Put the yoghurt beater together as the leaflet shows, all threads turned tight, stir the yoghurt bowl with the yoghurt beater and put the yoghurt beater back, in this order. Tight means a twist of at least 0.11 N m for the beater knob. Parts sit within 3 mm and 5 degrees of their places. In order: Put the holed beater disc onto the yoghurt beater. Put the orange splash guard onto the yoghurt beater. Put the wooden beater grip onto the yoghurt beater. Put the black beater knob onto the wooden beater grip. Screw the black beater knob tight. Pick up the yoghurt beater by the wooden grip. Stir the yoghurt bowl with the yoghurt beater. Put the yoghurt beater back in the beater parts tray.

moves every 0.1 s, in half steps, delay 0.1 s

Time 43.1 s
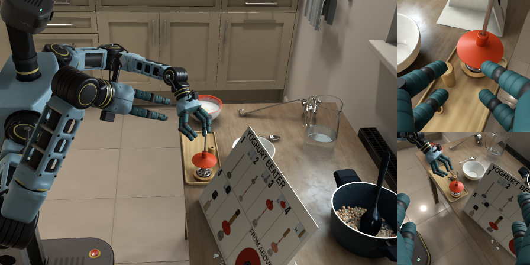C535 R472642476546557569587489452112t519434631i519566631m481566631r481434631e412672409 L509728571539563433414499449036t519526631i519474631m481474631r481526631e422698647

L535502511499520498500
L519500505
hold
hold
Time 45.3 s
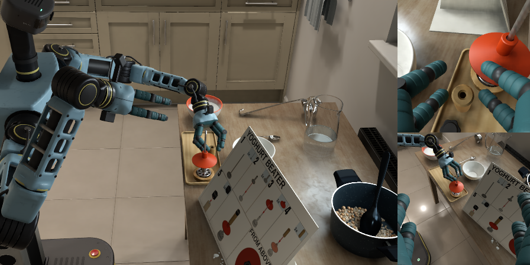C535 R472642475546557569587489452112t519434631i519566631m481566631r481434631e412672409 L520738563530562427407500462034t519525631i519475631m481475631r481525631e433703634

Lt500495500i500504500m500506500r500495500
Lt500495500i500504500m500504500r500495500
Li500504500
Lt500499500i500501500m500503499
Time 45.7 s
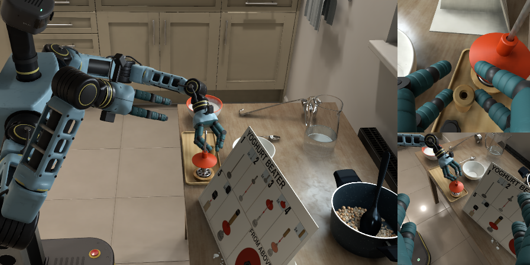C535 R472642475546557569587489452112t519434631i519566631m481566631r481434631e412672409 L520737563530562427407500462022t519518631i519480631m481481631r481519631e433703634

Lt500497498i500505498m500508497r500493497
Lt500499500i500502500m500502499r500498499
Lt500501501m500502500r500498500
hold
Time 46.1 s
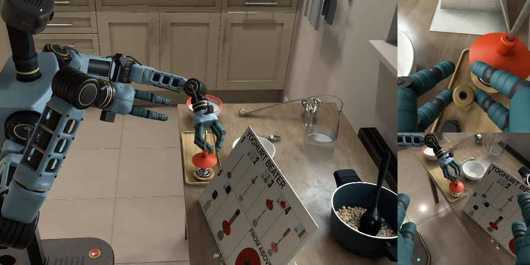C535 R472642475546557569587489452112t519434631i519566631m481566631r481434631e412672409 L520737563530562427407500462016t519515630i519484630m481482631r481518631e433703634

Lt500501500m500503500r500497500
Lm500504499
Lr500496499
hold
L498494501m500504498
L498482501m500505498r500495498
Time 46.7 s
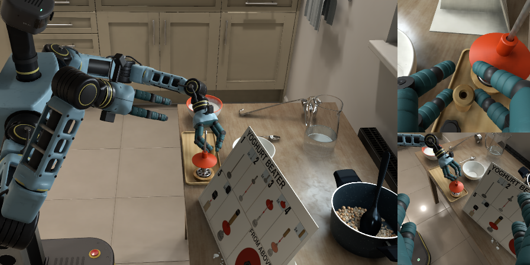C535 R472642475546557569587489452112t519434631i519566631m481566631r481434631e412672409 L520737563530562427407500462018t519517631i519483631m481482632r481518632e433703634

L498464501500498500500
L498442501500494500500
L497420499500484500500m500505499r500495499
L495400498500472500500m500506499
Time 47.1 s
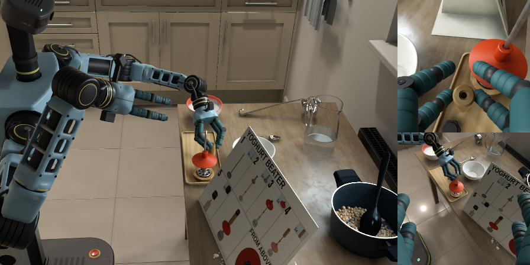C535 R472642475546557569587489452112t519434631i519566631m481566631r481434631e412672409 L520733563530562427408500461018t519517631i519483631m481482631r481518631e433701635

L492388491498464501500r500494498
L488386481498460501500r500494498e498444525
L486386471497458499500m500506498
L484386463498456501500
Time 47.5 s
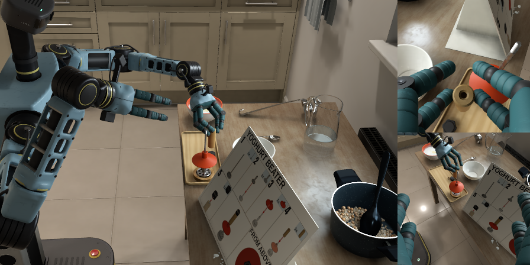C535 R472642476546557569587489452112t519434631i519566631m481566631r481434631e412672409 L520715562543562434417500445018t519517631i519483631m481482632r481518631e433693639

L483388460498456501500m500507497r500494498
L483392460498458501500r500493498
L483410460498462501500
L484434461499468498500
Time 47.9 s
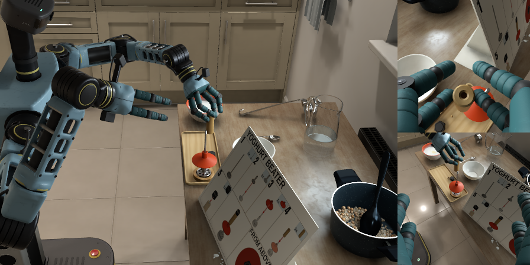C535 R472642475546557569587489452112t519434631i519566631m481566631r481434631e412672409 L518696555558562447433499426018t519517631i519483631m481482631r481518631e436684639

L484462463499474498500m500508498
L487484469499482498500r500492498
L490496476498488501500
L493500488
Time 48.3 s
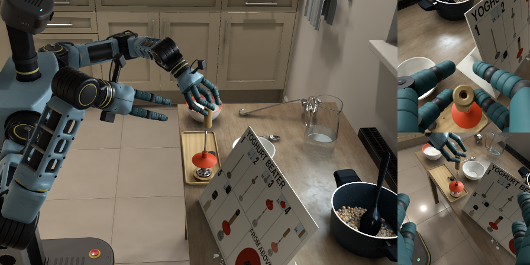C535 R472642475546557569587489452112t519434631i519566631m481566631r481434631e412672409 L515688549567561457447499416018t519517631i519483631m481482631r481518631e440679634

hold
Lm500509497
hold
Lr500491497
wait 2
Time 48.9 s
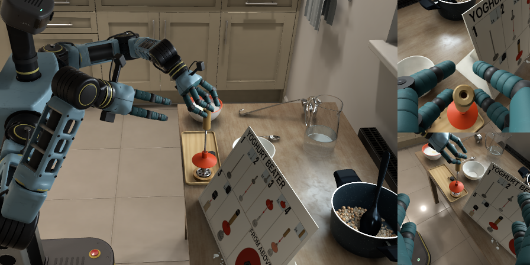C535 R472642475546557569587489452112t519434631i519566631m481566631r481434631e412672409 L515688547567561459449498414018t519517631i519483631m481482631r481517631e441679633

L496500502m500510497
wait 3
L498502501r500490497
L498504501501500502500
L498506501m500510496
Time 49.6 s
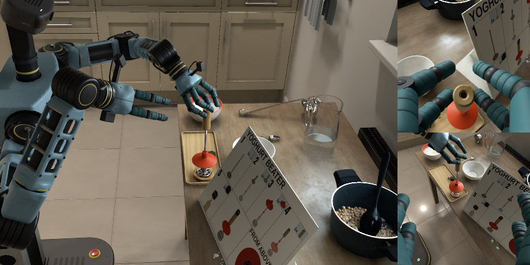C535 R472642475546557569587489452112t519434631i519566631m481566631r481434631e412672409 L515688547567561459449498414018t519517631i519483631m481483631r481517631e441679633

L498508501m500511496
L498510501
L498510501
L497510503r500489496
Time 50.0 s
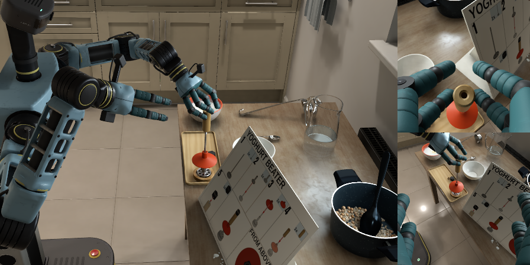C535 R472642475546557569587489452112t519434631i519566631m481566631r481434631e412672409 L515690547567562459449498414018t519517631i519483631m481483631r481518632e441679632

L497510503
L496510502
L498510501m500511496
L498508501
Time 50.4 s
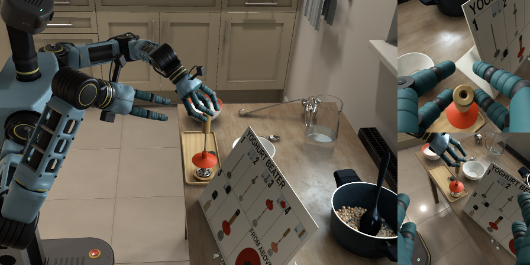C535 R472642475546557569587489452112t519434631i519566631m481566631r481434631e412672409 L515692547567562459449498414018t519517631i519483631m481483631r481517631e441680633

Lr500489496
Lm500512496
hold
hold
L499510503
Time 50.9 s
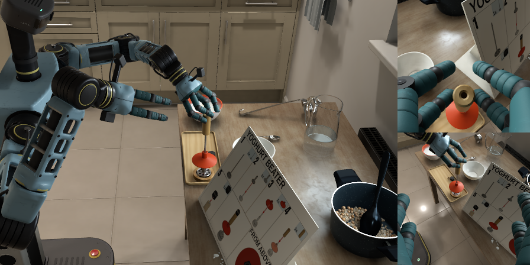C535 R472642475546557569587489452112t519434631i519566631m481566631r481434631e412672409 L515693547567562459449498414018t519517631i519483631m481483631r481517631e441681633

L499526503r500488495
L499552503
L496570502
L496576502
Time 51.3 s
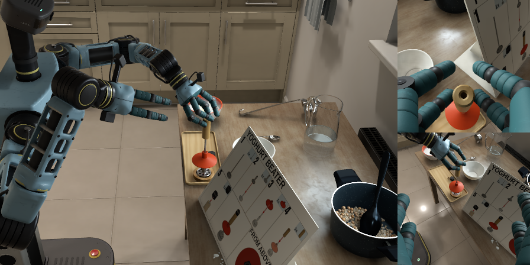C535 R472642475546557569587489452112t519434631i519566631m481566631r481434631e412672409 L515699547567562459449498414018t519517631i519483631m481483631r481517631e440683633

L496568502m500513496r500488496
L498552501
L498538501t500506500i500493500m500506496r500495497
Lt500509500i500490500m500502496r500499497
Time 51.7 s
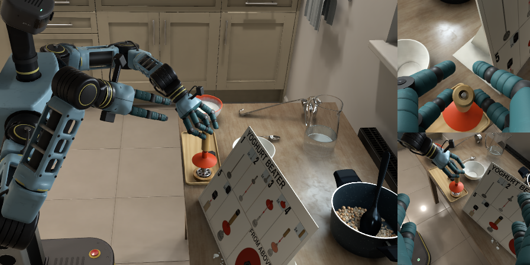C535 R472642475546557569587489452112t519434631i519566631m481566631r481434631e412672409 L515710547567562459449498414018t519517631i519483631m481483631r481517631e439688634

Li500492500m500500497r500500497
Lm500499498r500501498
Lm500498499r500502499
Lm500497500r500503500
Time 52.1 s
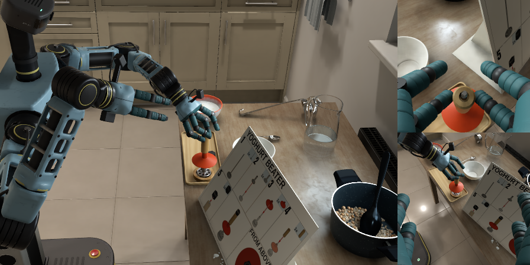C535 R472642475546557569587489452112t519434631i519566631m481566631r481434631e412672409 L515712547567562459449498414035t519526631i519475631m481481629r481519629e438689634

Lm500495502r500505502
Lm500494502r500505502
Lr500504502
Lm500497501r500503501
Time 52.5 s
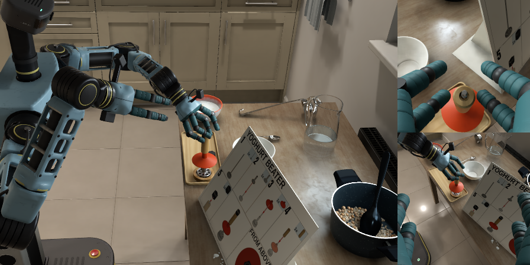C535 R472642475546557569587489452112t519434631i519566631m481566631r481434631e412672409 L515712547567562459449498414036t519526631i519474631m481476630r481524630e438689634

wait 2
L488496507
L477494516
L461494530
L449498543500498500500t500501500i500499500
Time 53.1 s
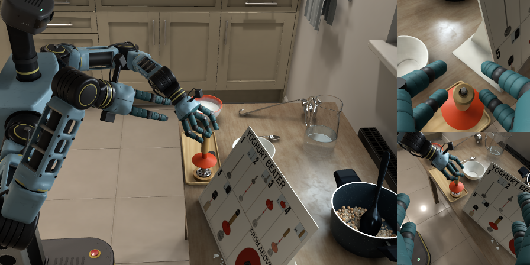C535 R472642475546557569587489452112t519434631i519566631m481566631r481434631e412672409 L514711548567562459449498414036t519526631i519474631m481474631r481526631e437689635

L448520561502496499500
L453544574502492499500
L464568583502490499500
L474582587500490500500
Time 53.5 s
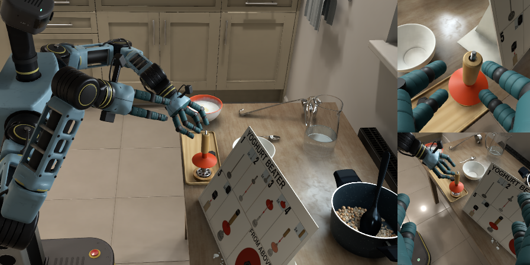C535 R472642475546557569587489452112t519434631i519566631m481566631r481434631e412672409 L506714557568562461451499413037t519527631i519474631m481474631r481526631e429690644

L495592585500490500500
L514596579500490500500e456516523
L535592566502490499500e481518506
L543582551502490499500e498520494
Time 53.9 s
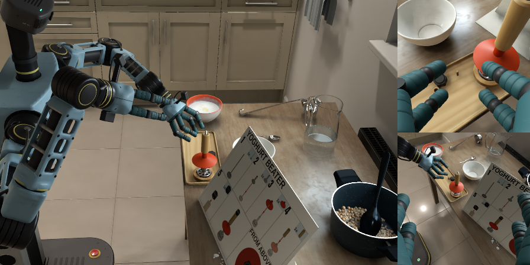C535 R472642476546557569587489452112t519434631i519566631m481566631r481434631e413672409 L504728571571561465456499410037t519527631i519474631m481474631r481526631e418693651

L539562536502492499500
L527540523
L514520512
L504508505
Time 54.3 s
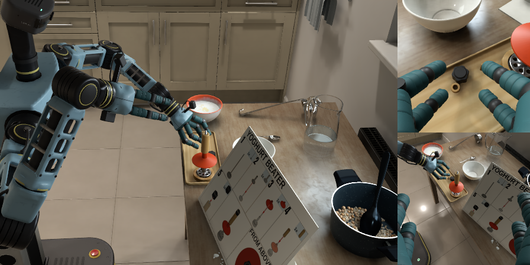C535 R472642475546557569587489452112t519434631i519566631m481566631r481434631e412672409 L511740578572562468460500408037t519527631i519474631m481474631r481526631e418696650

hold
hold
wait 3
L500496500
L499496498
